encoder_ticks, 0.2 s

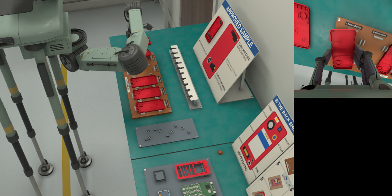R joints 51 109 -73 135 -65 88 71, 521 114 52, 1 0 -100, 27 -96 0, 64. Torso joints 550. Base. Camera 366 -1396 1203, 9 71 -70, 98 -17 -5
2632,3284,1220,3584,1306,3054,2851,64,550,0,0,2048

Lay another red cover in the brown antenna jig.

2657,3299,1214,3594,1312,3036,2941,54,550,0,0,2048
